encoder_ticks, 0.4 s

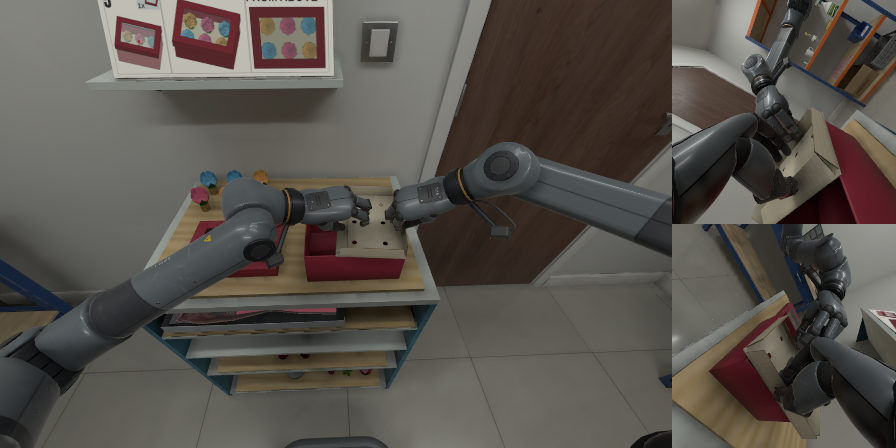R joints 46 85 -50 110 -62 45 103, 519 -159 130, 42 5 -91, -2 100 5, 0, tips 17 39 123, 24 51 124, 6 50 123, -14 43 56. L joints 33 45 -39 129 60 -41 -21, 512 -49 145, 43 -42 -80, -2 88 -47, 30, tips 15 -21 124, 25 -68 125, 6 -68 124, -13 -40 67. Torso joints 565. Base. Head -2 45. Camera 131 -2 523, 71 -2 -71, -3 -100 0
2569,3016,1481,3296,1343,2557,3216,0,17,39,123,24,51,124,6,50,123,-14,43,56,2427,2566,1600,3510,2729,1578,1807,30,15,-21,124,25,-68,125,6,-68,124,-13,-40,67,565,0,0,2048,2026,2559

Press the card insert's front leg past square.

2570,3014,1481,3296,1342,2556,3216,0,24,72,104,22,30,113,6,34,112,-13,43,56,2428,2558,1593,3505,2724,1580,1806,20,19,-31,123,25,-68,125,6,-68,125,-13,-40,67,565,0,0,2048,2026,2560
